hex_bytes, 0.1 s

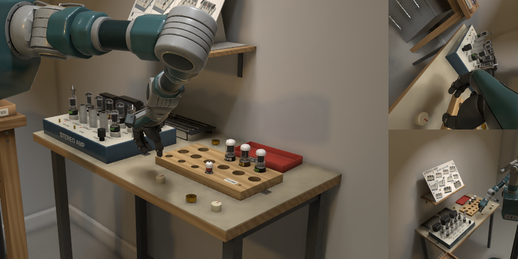R -112 476 1284, 23 95 22, -70 0 72, 39, tips 14 20 124, 24 74 125, 6 74 125, -10 40 66, -21 39 59. Base. Camera 1361, 0 31 95, 100 -1 0

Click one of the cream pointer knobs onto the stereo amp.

82979A86A80080080097B800800800800800800800800800800800800800800800800800800
